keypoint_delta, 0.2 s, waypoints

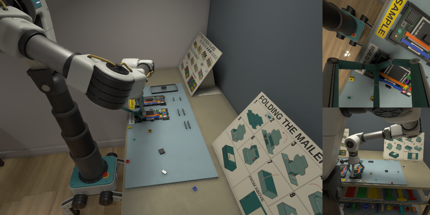R -146 631 729, 0 100 -1, 99 0 11, 0, tips 0 -4 167, 6 4 168, -5 4 168. Base. Camera 633, -2 61 79, 100 4 0

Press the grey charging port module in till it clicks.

R500512499t500511492i487492491m514491490 B500500500
